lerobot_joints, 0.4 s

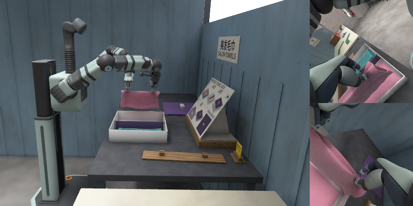R joints 128 8 45 59 10 -66 -78, 568 -5 1013, -1 0 -100, 0 100 0, 0, tips 14 33 103, 14 49 105, 5 37 53, -9 36 47. L joints 139 28 65 107 29 -40 -73, 404 -7 1014, 0 0 -100, -1 100 0, 0, tips 13 -35 103, 14 -51 105, 6 -38 53, -9 -36 47. Torso joints 611. Base. Camera 549 -1480 1329, 2 97 -26, 100 -2 3
{"right_j1.pos": 128.1, "right_j2.pos": 7.6, "right_j3.pos": 44.9, "right_j4.pos": 59.0, "right_j5.pos": 10.1, "right_j6.pos": -65.6, "right_j7.pos": -77.9, "right_grip.pos": 0, "right_thumb_x.pos": 13.7, "right_thumb_y.pos": 32.6, "right_thumb_z.pos": 103.4, "right_index_x.pos": 13.9, "right_index_y.pos": 49.1, "right_index_z.pos": 104.7, "right_middle_x.pos": 5.5, "right_middle_y.pos": 37.5, "right_middle_z.pos": 52.9, "right_ring_x.pos": -8.6, "right_ring_y.pos": 36.0, "right_ring_z.pos": 47.0, "left_j1.pos": 139.3, "left_j2.pos": 28.4, "left_j3.pos": 64.9, "left_j4.pos": 107.3, "left_j5.pos": 29.1, "left_j6.pos": -40.2, "left_j7.pos": -72.9, "left_grip.pos": 0, "left_thumb_x.pos": 13.4, "left_thumb_y.pos": -35.0, "left_thumb_z.pos": 103.0, "left_index_x.pos": 13.6, "left_index_y.pos": -51.4, "left_index_z.pos": 105.1, "left_middle_x.pos": 5.5, "left_middle_y.pos": -37.6, "left_middle_z.pos": 52.9, "left_ring_x.pos": -8.6, "left_ring_y.pos": -35.9, "left_ring_z.pos": 47.0, "t1.pos": 611.2, "forward.pos": 0.0, "left.pos": 0.0, "turn_left.pos": 0.0}

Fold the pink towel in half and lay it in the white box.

{"right_j1.pos": 128.1, "right_j2.pos": 7.7, "right_j3.pos": 44.9, "right_j4.pos": 59.0, "right_j5.pos": 10.1, "right_j6.pos": -65.6, "right_j7.pos": -77.9, "right_grip.pos": 0, "right_thumb_x.pos": 14.6, "right_thumb_y.pos": 44.9, "right_thumb_z.pos": 99.0, "right_index_x.pos": 15.6, "right_index_y.pos": 34.7, "right_index_z.pos": 98.5, "right_middle_x.pos": 5.4, "right_middle_y.pos": 37.6, "right_middle_z.pos": 53.2, "right_ring_x.pos": -8.6, "right_ring_y.pos": 36.0, "right_ring_z.pos": 47.0, "left_j1.pos": 139.3, "left_j2.pos": 28.3, "left_j3.pos": 64.9, "left_j4.pos": 107.2, "left_j5.pos": 29.1, "left_j6.pos": -40.2, "left_j7.pos": -72.9, "left_grip.pos": 0, "left_thumb_x.pos": 14.1, "left_thumb_y.pos": -46.4, "left_thumb_z.pos": 98.6, "left_index_x.pos": 15.4, "left_index_y.pos": -36.0, "left_index_z.pos": 98.9, "left_middle_x.pos": 5.5, "left_middle_y.pos": -37.7, "left_middle_z.pos": 52.9, "left_ring_x.pos": -8.5, "left_ring_y.pos": -35.9, "left_ring_z.pos": 46.9, "t1.pos": 611.2, "forward.pos": -0.1, "left.pos": 0.7, "turn_left.pos": 0.0}
